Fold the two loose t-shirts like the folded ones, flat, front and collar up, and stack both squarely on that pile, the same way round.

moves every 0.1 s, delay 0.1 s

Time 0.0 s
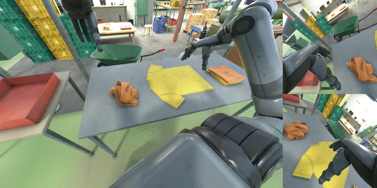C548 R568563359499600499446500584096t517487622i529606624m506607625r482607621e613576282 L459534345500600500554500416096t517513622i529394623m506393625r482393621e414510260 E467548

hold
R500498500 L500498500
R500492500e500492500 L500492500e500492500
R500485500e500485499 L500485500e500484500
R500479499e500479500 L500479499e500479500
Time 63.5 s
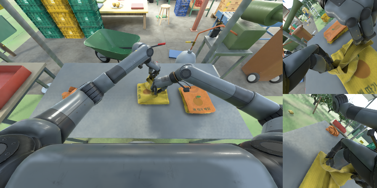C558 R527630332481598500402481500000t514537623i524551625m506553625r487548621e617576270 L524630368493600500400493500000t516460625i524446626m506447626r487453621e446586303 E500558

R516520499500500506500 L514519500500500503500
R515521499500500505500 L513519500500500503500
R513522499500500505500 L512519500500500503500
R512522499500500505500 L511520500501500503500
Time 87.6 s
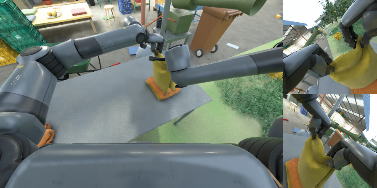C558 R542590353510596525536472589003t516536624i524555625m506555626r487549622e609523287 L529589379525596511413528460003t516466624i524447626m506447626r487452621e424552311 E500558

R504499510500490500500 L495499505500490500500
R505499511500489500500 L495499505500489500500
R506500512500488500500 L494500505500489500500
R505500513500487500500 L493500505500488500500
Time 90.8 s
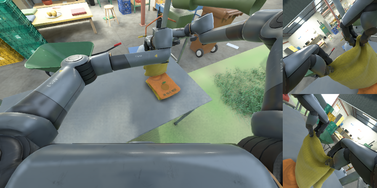C558 R546594403476596513416473547003t518536624i524555625m506555626r487549621e587524305 L518592389491596526529528409003t513466623i524448625m506446627r487451622e447561313 E500558

hold
hold
hold
hold
hold
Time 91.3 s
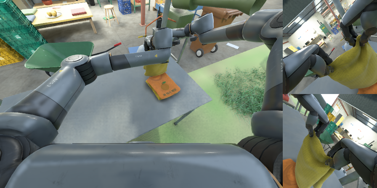C558 R546594403476596513416473547003t518536624i524555625m506555626r487549621e586524305 L518593389491596526529528409003t513466623i524448625m506446627r487451622e447561313 E500558

hold
R497500508 L496500507
R494501515e491520510 L492501515
R491503518e489526511 L490503518
R493505517e488527510 L491504516500499500500
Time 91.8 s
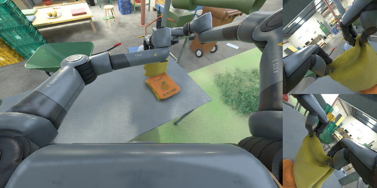C558 R544594406476596513416473547003t518536624i524555625m506555626r487549621e584528308 L516593393491596526529528409003t513466623i524448625m506446627r487451622e447561314 E500558

R495505513e489524507 L494505512
R498506508 L497506507
R500509502501499500500 L499509502
R501513498e503512500 L500513497
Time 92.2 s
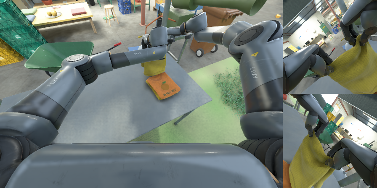C558 R542596411476596513416473547003t518536624i524555625m506555626r487549621e579538311 L514595398491596526530528409003t513466623i524448625m506446627r487451622e448561313 E500558

R503516495e510513498 L502516494500499500500
R505517493500499500500 L504517491
R507515490 L506516488
R508513486501499501500 L506513485501500500500
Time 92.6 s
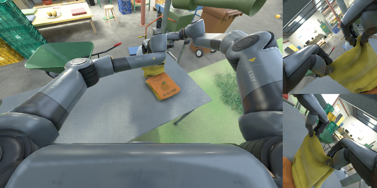C558 R543603410476596513415473546003t518536624i524555625m506555626r487549621e582544310 L515602396491596526531528409003t513466623i524448625m506446627r487451622e448565312 E500558

R509510484 L507510483502499501500e498505498
R509509482501499501500 L508510481
R510508480501499501500 L510510480
R511509480501499501500 L509510480501499500500
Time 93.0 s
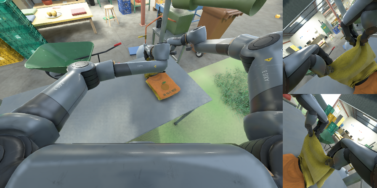C558 R546608403474596514415471544002t518536624i524555625m506555626r487549621e590541306 L518607389490595528531530410003t513466623i524448625m506446627r487451622e449567312 E500558

R511510481501499502500 L509511480
R510511481 L509512481501499501500
R509513482501499501500 L507513482502499501500
R508513483501498502500 L507514483502499501500
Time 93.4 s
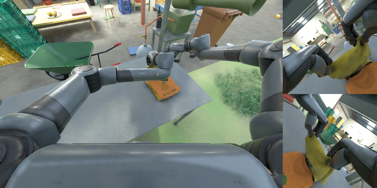C558 R551613395472595515416469544002t518536624i524555625m506555626r487549621e599541301 L522612381489595529532532411003t513466623i524448625m506445627r487451622e450571310 E500558

R509514483 L508514483501499501500e506506497
R509514484501499502500 L508514483502499500500e506506497
R510515483501499502500 L509515483502499500500
R510514483501499502500 L509516483501499501500
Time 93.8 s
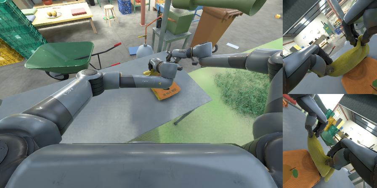C558 R554620387469594515416465541002t518536624i524556625m506555626r487549621e606544295 L526619373488594533534535413003t513466623i524448625m506445627r487451622e453576308 E500558

R509514484501499502500 L508515483501499501500
R509515484501498501500 L507515484502499501500
R509514485501498501500 L507515485502499501500
R508514485501499502500 L507514485502499500500
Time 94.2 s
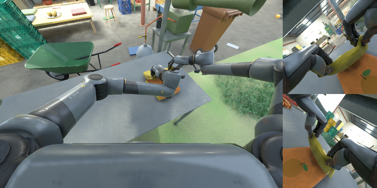C558 R558627380467593516416463539002t518536624i524556625m506555626r487549621e610547291 L530625366486592535534538414003t513466623i524448625m506445627r487451622e457580306 E500558

R508513485501499502500 L507514484501499500500
R508513485501499502500 L507514484501499501500
R508513486501499502500 L507513485502499501500e510504496
R508512486 L506513486502499501500e508505495
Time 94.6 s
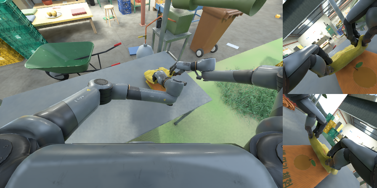C558 R561632375464592517417460538002t518536624i524556625m506555626r487549621e612549288 L532631360485592537535540415003t513466623i524448625m506445627r487451622e460583304 E500558

R507511487501499501500 L506513487e508507494
R506512487501498502500 L505512487501499501500e508507493
R506511488 L506511487502499501500e509506493
R507511489501499501500 L506511488e508505494
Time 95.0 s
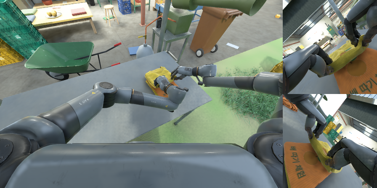C558 R564637369461591517417458536002t518536624i524556625m506555626r487549621e615552285 L535636354483591539536542417003t513466623i524448625m506445627r487451622e464585301 E500558

R506510489 L505511489501499500500e508501497
R506509490500499501500 L504511490e509497499
R505508490500499502500 L504510490501499501500e509499497
R504507492 L504508491
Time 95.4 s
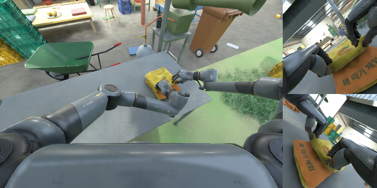C558 R566642364460590517417456535002t518536624i524556625m506555626r487548621e616554283 L538641350482590541536544418003t513466623i524448625m506445627r487451622e468586300 E500558

R503504495
R502501498501500500500 L500501499
hold
hold
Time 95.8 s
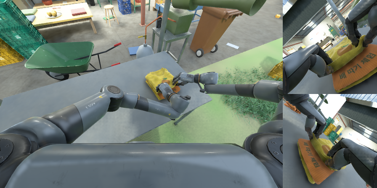C558 R567644362458589518418455535002t518536624i524556625m506555626r487548621e617556282 L539643347481589541537545419003t513466623i524448625m506445627r487451622e470586298 E500558

hold
hold
R501500498 L500502497
R501502496 L500504495
R502504494 L501505494
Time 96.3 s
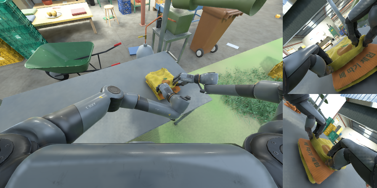C558 R568645361458589518418455535002t518536624i524556625m506555626r487548621e617556282 L539643347481589541537545419003t513466623i524448625m506445627r487451622e470587298 E500558

R503504494 L501505493
R503504493 L501505492500500500500
R502504493 L501505492
R502504494 L501506493
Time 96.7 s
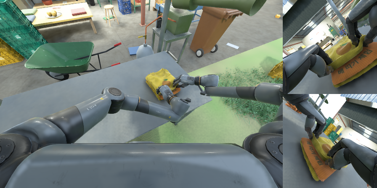C558 R568647359458589518418455535002t518536624i524556625m506555625r487549621e618556280 L539645344481589542537546419003t513466623i524448626m506445627r487451622e471588297 E500558

R502504495 L500506495
R502503497 L500505497
hold
hold
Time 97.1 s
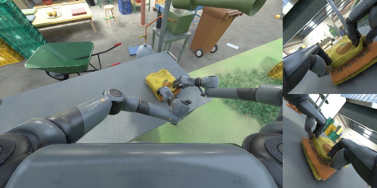C558 R569648357458589518418454535002t518537624i524556625m506555625r487549621e618557280 L540646343481589542537546419003t513466623i524448626m506445627r487451622e472589296 E500558

L499504499
hold
Lt509458479
R502502499t504535483i498480491m500489494r500502500 L500504498t508464484i498522489m500513492r500498500
R503501499t501513494i500498497m500503498r499512501 L500503497499500500500t505487495i500503497m500497497r499489501
R504501498t499488500i502516500m500516500r498521501 L500502497t504512501i502482500m500483498r498479500
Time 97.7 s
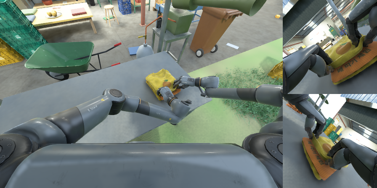C558 R569648357458589518418454535003t518537624i524556625m506555625r487550621e618557280 L540646342481589542537546419003t513465623i524446626m506444627r487449622e472589296 E500558

R505500498t499479500i502518499m500521499r498525501 L501502496t503520501i502478500m500478499r498478500
R504498499t498474500i502519499m500520499r499516499 L501501496t502524501i502479498m500481498r499485499
R502499499t499475500m500512499r499509499 L502500496t501522500i501486498m500491499r499490499
R502500499t499480499i500504500m500503500r500505499 L501500498t501519499i500495499r499494499
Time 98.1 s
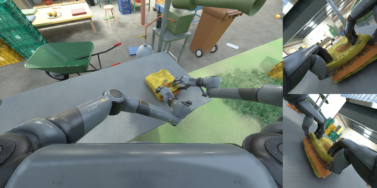C558 R571647357458589518418455535038t517522623i526576624m506577624r485574622e619556279 L540646341481589542537546419038t517478623i526424625m506422624r485427622e472589296 E500558

R502501499t499484500 L502501498t500515499i500500501
R503501498 L502501497t499512499
R503500498 L502501497t499509500i500502500m500501500
R503500499t500496500i500499500 L502500497t499506501
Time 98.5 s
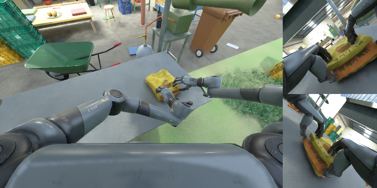C558 R572647356459589518418455535054t516508623i526578624m506578624r485578621e619555278 L541645339481589542537546419051t518489622i526422625m506422624r485422621e472589296 E500558

R502499499t500501500 L502500497t499504501
R502498499t500505501 L502499497t499494501
R502498498t500509501 L502498497t500491500
R503494498t500509501 L502493496t500491500
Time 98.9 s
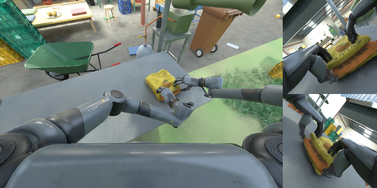C558 R573646355459589518418455535053t516508623i526577624m506578624r485578621e619555277 L541645338481589541537546419052t517491623i526423625m506423624r485422621e472590295 E500558

R504489497 L502486494t500495500e500494505
R504484497 L502480494
R505481498 L501478496499502499500e496489510
R504479499499501498500 L499478497496504499500e490484515
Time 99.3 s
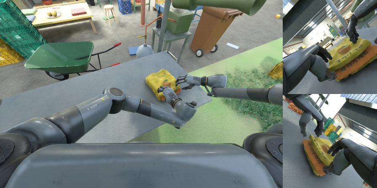C558 R575641354459589518418455535046t516515624i526577624m506578624r485578621e621552275 L542638335482589541536545419045t517485623i526423625m506423624r485422621e472588296 E500558

R503479501498503495500 L495478498494506499500e484483517
R502479502497504494500 L492479498493508498500e478487515
R501479502496505494500 L490480497493509498500e474490513
R501481501497505493500 L488482496494508498500e473492511
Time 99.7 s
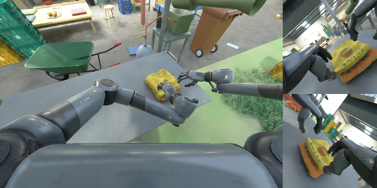C558 R577632355466593517417462540046t516516624i526577624m506578624r485578621e623544272 L540630334488593535529537412045t517484623i526423625m506423624r485422621e465581303 E500558

R502482501497504493500 L487484494494508498500e473493509
R502484501497504495500 L487487494494507498500
R501487500497504496500 L488490495495506499500
R501491501498502496500 L491495497497504499500
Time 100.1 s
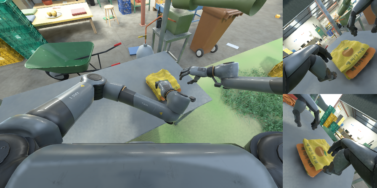C558 R578625355475596514417472547046t516516624i526577624m506578624r485578621e624537268 L535623332495596527519528406045t517484623i526423625m506423624r485422621e454578307 E500558

L496498498
R500500500500500500500
hold
hold
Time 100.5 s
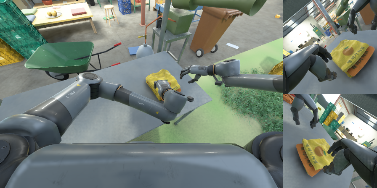C558 R578623355478597513416474549046t516516624i526577624m506578624r485578621e624535267 L534622331496597526517526405045t517484623i526423625m506423624r485422621e449578308 E500558

R500499501
R498499502501501500500
R495498505502501500500
R493498508503502501500
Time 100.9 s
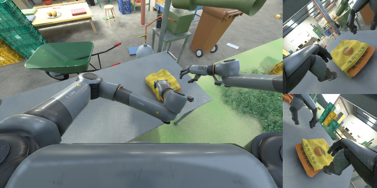C558 R577623356478597514417474549046t516516624i526577624m506578624r485578621e624536267 L534622331496596526517526405045t517484623i526423625m506423624r485422621e450578308 E500558

R490497511503503501500
R487496513504504501500e500508503
R485494515505504502500e501510501
R485493516506505502500e501512501
